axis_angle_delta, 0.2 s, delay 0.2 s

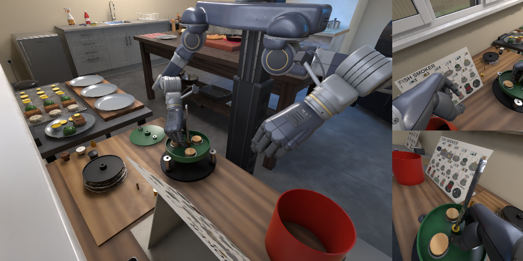R 341 34 96, -21 35 -91, 87 50 0, 11, tips 16 29 125, 16 65 126, 7 44 66, -10 43 58, -22 42 53. L 370 350 280, -8 -37 -93, -98 21 0, 9, tips 15 -30 124, 15 -64 126, 6 -44 74, -10 -40 66, -21 -39 60. Base. Camera 741 526 582, -56 -61 -56, -74 67 0

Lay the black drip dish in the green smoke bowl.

right position: 0.0 -0.1 0.2; rotation: 0.35 -0.71 0.61 0.2; gripper: 1.4; thumb: -0.1 -0.3 0.0; index: 0.0 0.3 0.0; middle: 0.0 -0.1 0.5; ring: 0.0 -0.2 0.7; little: 0.1 -0.2 0.5
left position: 0.0 0.0 0.0; thumb: 0.0 0.0 0.0; index: 0.0 0.0 0.0; middle: 0.0 0.1 0.0; ring: 0.0 0.0 0.0; little: 0.0 0.0 -0.1
base: 0.0 0.0 0.0
